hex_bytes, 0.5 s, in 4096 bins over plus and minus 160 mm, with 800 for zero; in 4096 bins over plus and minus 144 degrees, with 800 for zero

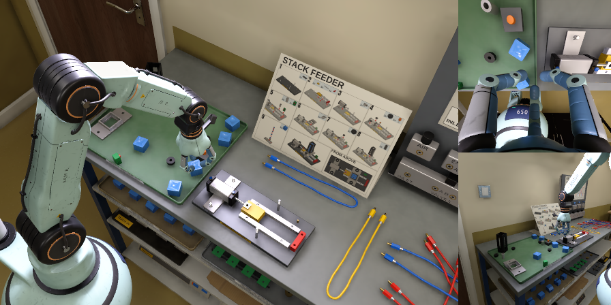R -103 1091 785, 1 100 2, 41 1 -91, 24, tips 0 -22 144, 16 9 143, -16 9 144. Base. Camera 2104, 0 80 60, 100 1 0

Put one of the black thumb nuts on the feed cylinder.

6A74D28097FA7F55AFBC58007D880E8368218167D081F817800800800
